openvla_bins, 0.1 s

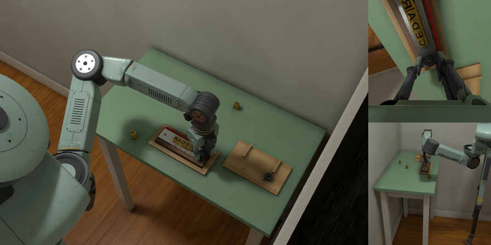R 59 97 1317, 1 56 83, 79 -51 33, 31. Base. Camera 1195, -2 -56 -83

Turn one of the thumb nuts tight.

128 128 128 128 127 127 31 128 128 128
